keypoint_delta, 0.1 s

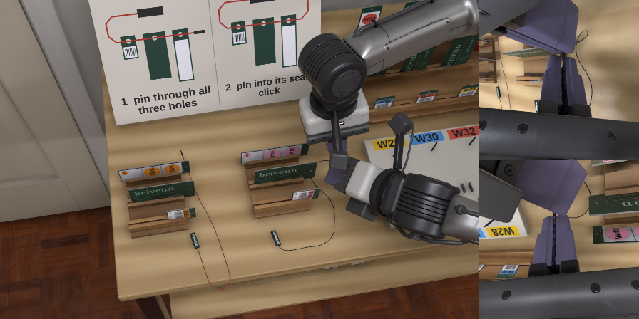R 166 795 439, 17 97 -18, -97 14 -17, 1. L 168 803 393, -53 63 57, 75 66 -3, 2. Base. Camera 884, 1 89 46, 100 -2 0

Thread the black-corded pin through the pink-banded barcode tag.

R500499500508499501492501499 L500500500497497500503503499 B500500500
